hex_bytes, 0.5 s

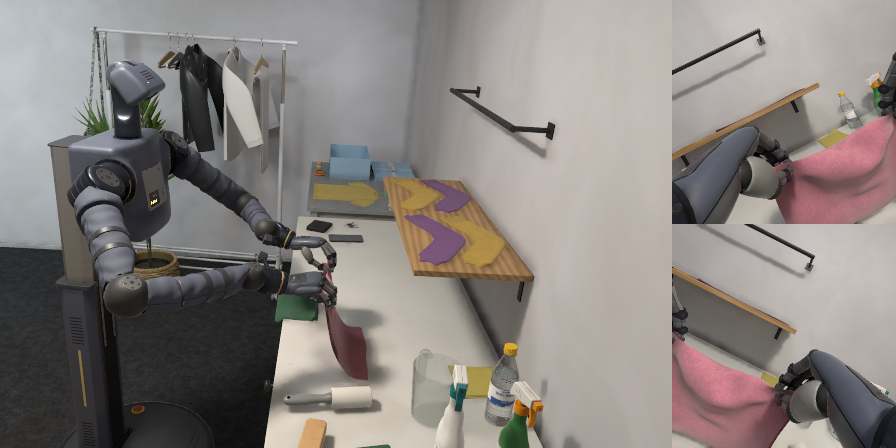R 20 718 1340, 56 79 26, 82 -58 0, 0, tips 16 44 123, 21 57 126, 4 55 125, -12 56 120, -27 53 109. L 19 720 1536, 56 79 -26, -82 58 -1, 0, tips 17 -45 122, 21 -57 126, 4 -56 125, -12 -56 120, -27 -53 108. Base. Camera 1042, 2 35 94, 100 -6 0

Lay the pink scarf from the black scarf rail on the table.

81F5C279089D7FF812FFF80080080080080080080080080080080080080080080081EA3778E76F7F47DFFE7800800800800800800800800800800800800800800800800800800
